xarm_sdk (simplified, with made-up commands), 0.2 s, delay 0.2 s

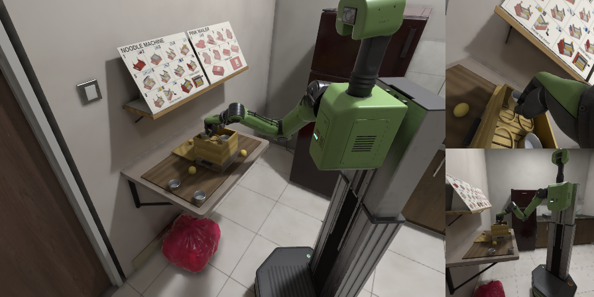R 491 -385 192, 17 -18 -97, 73 -64 25, 0, tips 15 42 124, 16 54 125, 7 45 63, -10 43 56. Base. Camera 447 653 828, -1 -82 -57, -100 2 -1
arm.set_servo_cartesian([491.5, -384.7, 192.3, 165.7, 1.3, 48.4])
arm.set_gripper_position(0)
arm.move_thumb(14.9, 42.1, 123.6)
arm.move_index(16.4, 53.9, 125.0)
arm.move_middle(6.5, 45.1, 63.0)
arm.move_ring(-10.1, 43.0, 56.1)
base.move(0.0, 0.0, 0.0)

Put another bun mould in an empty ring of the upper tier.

arm.set_servo_cartesian([489.1, -384.8, 163.6, 165.1, 0.1, 50.8])
arm.move_thumb(18.0, 62.5, 114.5)
arm.move_index(20.2, 33.2, 115.6)
arm.move_middle(6.5, 45.1, 62.9)
arm.move_ring(-10.1, 42.6, 56.0)
